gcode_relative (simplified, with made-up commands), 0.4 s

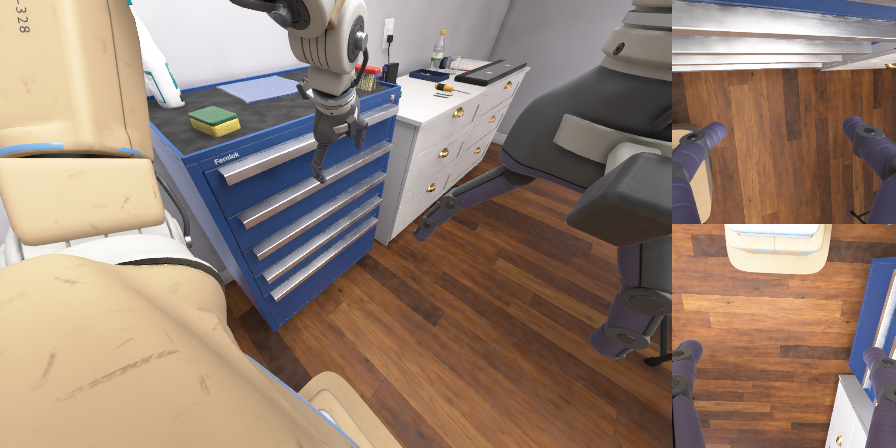R 281 39 181, 0 0 -100, 0 100 0, 126, tips 0 -74 146, 0 74 147. L 407 358 113, 36 26 -89, 93 -4 37, 94, tips 0 56 146, 0 -55 147. Camera 106 61 348, 49 51 -71, 72 -70 0

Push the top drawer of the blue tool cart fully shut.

M2
